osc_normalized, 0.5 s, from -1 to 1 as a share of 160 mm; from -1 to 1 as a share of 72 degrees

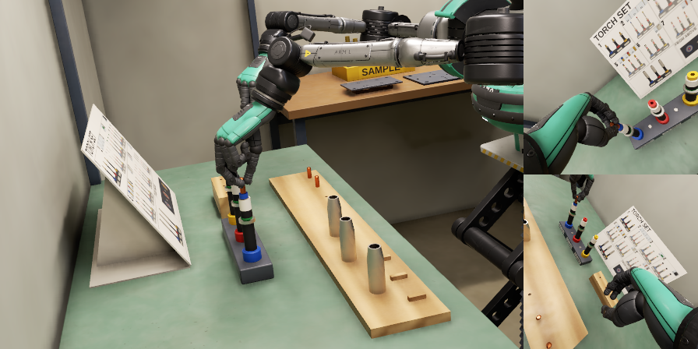R 529 -288 183, 0 0 -100, 86 50 0, 17, tips 15 31 124, 24 63 126, 6 63 125, -10 40 66, -21 39 59. L 645 93 169, -1 2 -100, -100 3 1, 0, tips 16 -41 124, 24 -56 126, 6 -54 124, -10 -41 58, -22 -41 52. Base. Camera 774 1107 519, -15 -93 -32, -97 20 -12

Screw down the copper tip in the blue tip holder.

[0.000, 0.000, 0.000, 0.000, 0.000, 0.000, 0.65, 0.000, 0.000, 0.000, 0.000, 0.000, 0.000, 0.000, 0.000, 0.000, 0.000, 0.000, 0.000, 0.000, 0.000, 0.000, 0.008, 0.010, -0.001, -0.003, 0.000, -0.718, 0.99, 0.000, 0.000, 0.000, 0.000, 0.000, 0.000, 0.000, 0.000, 0.000, 0.001, -0.006, -0.006, 0.000, 0.000, 0.000, 0.000, 0.000, 0.000]
